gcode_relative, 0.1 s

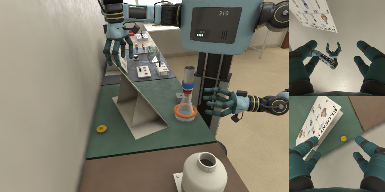R 465 -258 388, 0 0 -100, 100 9 0, 71, tips 19 -43 131, 19 43 131, -19 43 131, -19 -43 131. L 375 73 238, 34 -94 0, 94 34 0, 76, tips 19 46 131, 19 -46 131, -19 -47 131, -19 46 131. Base. Camera 939 157 613, -70 -47 -54, -52 85 -6

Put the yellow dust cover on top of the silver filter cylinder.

T1 G91 G1 X-0.3 Y0.6 Z0.7 A0.0 B0.0 C0.0 S70.8
T2 G91 G1 X-0.8 Y0.5 Z0.2 A0.0 B0.0 C0.0 S76.3
M100 (base) -0.3 0.3 0.0
